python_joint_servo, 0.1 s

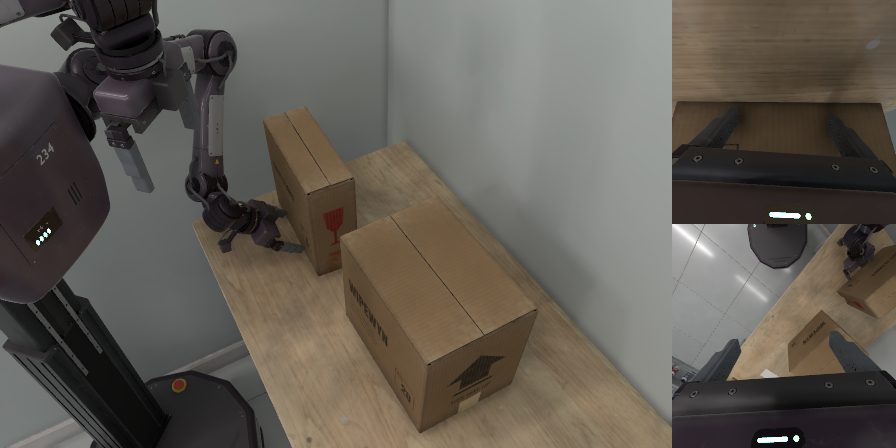R joints 170 -8 -128 78 -84 87 149, 377 19 635, 0 0 -100, 0 100 0, 110. L joints 43 70 -123 113 44 -70 99, 313 401 34, 49 52 -71, -67 74 8, 110. Torso joints 921. Camera 771 -421 1091, -25 62 -75, 95 31 -6
right.servo_j([2.962, -0.136, -2.236, 1.357, -1.461, 1.512, 2.592])
right.gripper.move(0.110)
left.servo_j([0.747, 1.222, -2.145, 1.970, 0.774, -1.229, 1.733])
left.gripper.move(0.110)
torso.move(0.921)

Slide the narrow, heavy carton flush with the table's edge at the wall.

right.servo_j([2.963, -0.134, -2.235, 1.360, -1.462, 1.511, 2.592])
left.servo_j([0.736, 1.250, -2.035, 1.880, 0.626, -1.165, 1.794])
